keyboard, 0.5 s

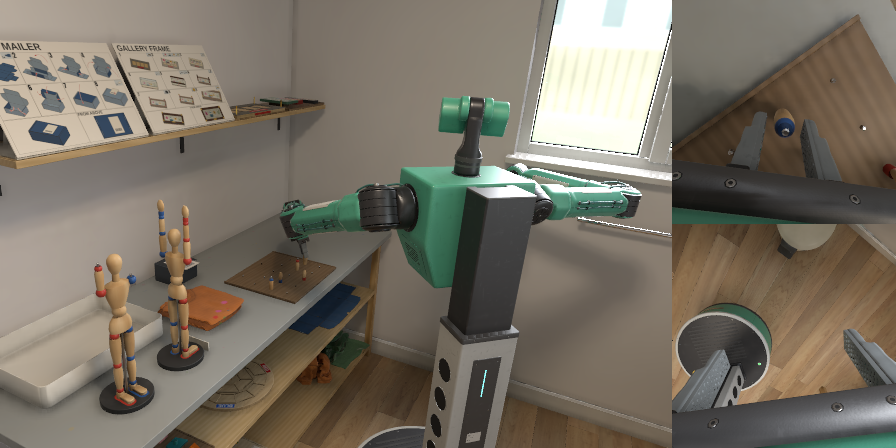R 714 648 1878, 0 100 0, 95 0 30, 110. L -85 867 1997, 24 97 9, 34 0 -94, 33. Base. Camera 927, 2 34 94, 100 -6 0

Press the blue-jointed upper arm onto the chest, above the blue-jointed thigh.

L> d3 f10 w1
